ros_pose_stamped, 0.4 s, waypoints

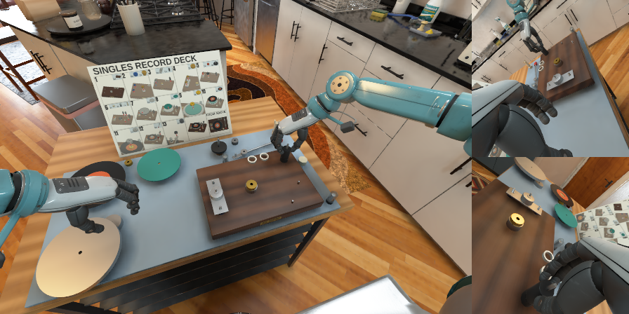R 511 -304 104, -1 -1 -100, 35 94 -1, 18, tips 14 30 124, 24 62 125, 7 63 124. L 390 148 173, 1 1 -100, -41 91 0, 50, tips 15 -15 124, 24 -80 125, 6 -79 125. Base. Head -18 49. Camera 143 -24 560, 63 -20 -75, -30 -95 0
right_pose: {position: {x: 0.5110, y: -0.3043, z: 0.1043}, orientation: {x: -0.178, y: -0.984, z: 0.006, w: 0.005}}
right_gripper: {position: 0.0181}
right_thumb: {thumb_x: 0.0143, thumb_y: 0.0296, thumb_z: 0.1238}
right_index: {index_x: 0.0241, index_y: 0.0624, index_z: 0.1252}
right_middle: {middle_x: 0.0066, middle_y: 0.0629, middle_z: 0.1243}
left_pose: {position: {x: 0.3898, y: 0.1477, z: 0.1731}, orientation: {x: -0.210, y: 0.978, z: 0.002, w: 0.003}}
left_gripper: {position: 0.0497}
left_thumb: {thumb_x: 0.0149, thumb_y: -0.0148, thumb_z: 0.1241}
left_index: {index_x: 0.0242, index_y: -0.0795, index_z: 0.1254}
left_middle: {middle_x: 0.0061, middle_y: -0.0794, middle_z: 0.1251}
base: {forward: 0.0000, left: 0.0000, turn_left: 0.000}
head: {pan: -0.310, tilt: 0.848}

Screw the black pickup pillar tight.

right_pose: {position: {x: 0.5108, y: -0.3046, z: 0.1045}, orientation: {x: -0.482, y: -0.876, z: 0.006, w: 0.003}}
right_gripper: {position: 0.0033}
right_thumb: {thumb_x: 0.0173, thumb_y: 0.0471, thumb_z: 0.1189}
right_index: {index_x: 0.0220, index_y: 0.0519, index_z: 0.1221}
right_middle: {middle_x: 0.0059, middle_y: 0.0555, middle_z: 0.1225}
left_pose: {position: {x: 0.3899, y: 0.1476, z: 0.1727}, orientation: {x: -0.210, y: 0.978, z: 0.002, w: 0.003}}
left_gripper: {position: 0.0495}
left_thumb: {thumb_x: 0.0147, thumb_y: -0.0147, thumb_z: 0.1242}
left_index: {index_x: 0.0242, index_y: -0.0797, index_z: 0.1254}
left_middle: {middle_x: 0.0061, middle_y: -0.0790, middle_z: 0.1248}
base: {forward: 0.0000, left: 0.0001, turn_left: 0.000}
